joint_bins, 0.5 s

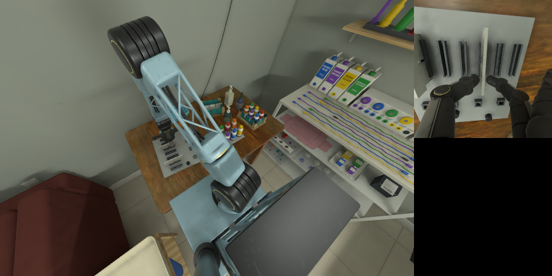R joints -13 44 -6 122 12 9 5, 619 71 71, 10 -2 -99, 99 -13 11, 13, tips 0 -19 175, 30 125 157, 0 17 178, -30 124 158. Torso joints 568. Camera -1 163 948, 47 -32 -82, -56 -83 0

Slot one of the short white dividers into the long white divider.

128 128 128 128 128 128 128 0 128 133 128 128 128 128 128 121 128 128 128 128 128
